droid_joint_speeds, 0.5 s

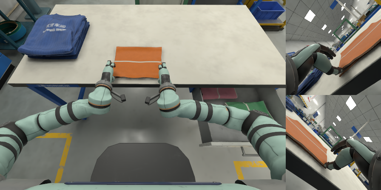R joints 42 37 -64 120 -4 -100 114, 504 -83 840, 67 -1 -74, 74 -1 67, 40, tips 13 13 105, 18 66 106, 4 66 105. L joints 33 45 -54 123 -8 -85 106, 514 142 840, 66 0 -75, -75 0 -66, 40, tips 13 -13 105, 18 -65 105, 4 -66 105. Torso joints 198. Base. Head 0 53. Camera 157 0 1298, 45 0 -89, 0 -100 0

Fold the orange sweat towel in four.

[-0.08, -0.01, -0.01, 0.09, -0.05, -0.06, -0.02, 0.50, 0.000, 0.000, 0.000, 0.000, 0.000, 0.000, 0.000, 0.000, 0.000, -0.09, 0.00, -0.01, 0.10, -0.05, -0.07, 0.00, 0.49, 0.000, 0.000, 0.000, 0.000, 0.000, 0.000, 0.000, 0.000, 0.000, 0.000, 0.000, 0.000, 0.000, 0.00, 0.00]
